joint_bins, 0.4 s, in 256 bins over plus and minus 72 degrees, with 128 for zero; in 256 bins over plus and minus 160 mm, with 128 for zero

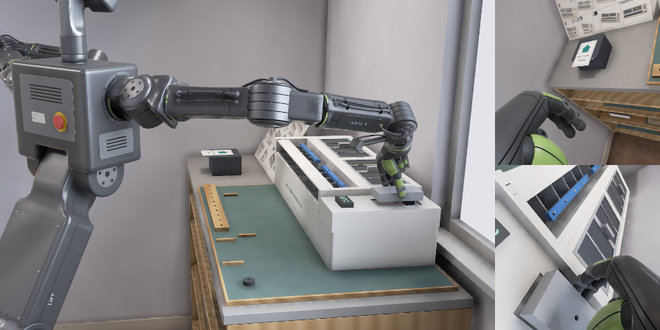R joints -42 97 26 52 142 -62 -100, 416 -678 195, 22 -23 -95, 70 71 -1, 51, tips 15 14 124, 24 79 125, 6 79 125, -10 43 56, -22 42 51. L joints 123 71 -119 136 65 -69 69, 409 249 249, 1 1 -100, -100 1 -1, 47, tips 15 -16 125, 24 -78 126, 6 -78 126, -10 -40 66, -21 -39 59. Torso joints 450. Base. Camera -948 -1238 639, 78 57 -26, 59 -80 1

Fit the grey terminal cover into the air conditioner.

125 128 128 129 131 131 127 95 128 128 128 128 128 128 128 128 128 128 128 128 128 128 128 128 128 128 128 128 128 128 126 128 128 128 128 128 128 128 128 128 128 128 128 128 128 128 128 128 128 128
